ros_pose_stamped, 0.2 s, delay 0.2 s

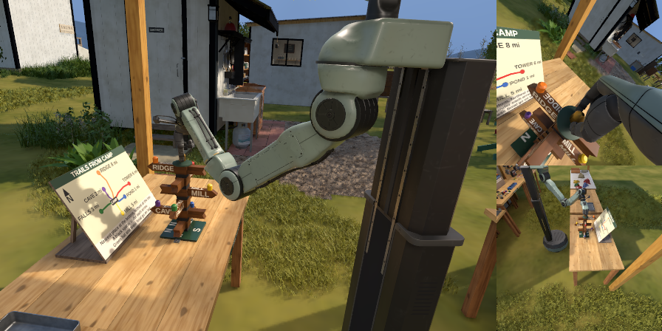R 511 -558 348, 1 -3 -100, 5 -100 3, 10, tips 19 34 148, 22 75 150, 8 52 88, -14 49 78. Base. Camera 341 668 740, -8 -94 -33, -100 7 5
pose: {position: {x: 0.5113, y: -0.5582, z: 0.3478}, orientation: {x: 1.000, y: 0.027, z: 0.004, w: 0.014}}
gripper: {position: 0.0101}
thumb: {thumb_x: 0.0189, thumb_y: 0.0345, thumb_z: 0.1481}
index: {index_x: 0.0216, index_y: 0.0752, index_z: 0.1502}
middle: {middle_x: 0.0083, middle_y: 0.0521, middle_z: 0.0882}
ring: {ring_x: -0.0136, ring_y: 0.0489, ring_z: 0.0781}
base: {forward: 0.0000, left: 0.0000, turn_left: 0.000}

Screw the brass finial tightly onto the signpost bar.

pose: {position: {x: 0.5111, y: -0.5574, z: 0.3483}, orientation: {x: 0.992, y: -0.129, z: 0.000, w: 0.015}}
gripper: {position: 0.0000}
thumb: {thumb_x: 0.0255, thumb_y: 0.0774, thumb_z: 0.1299}
index: {index_x: 0.0290, index_y: 0.0332, index_z: 0.1289}
middle: {middle_x: 0.0083, middle_y: 0.0522, middle_z: 0.0814}
ring: {ring_x: -0.0136, ring_y: 0.0489, ring_z: 0.0725}
base: {forward: -0.0001, left: 0.0000, turn_left: 0.000}
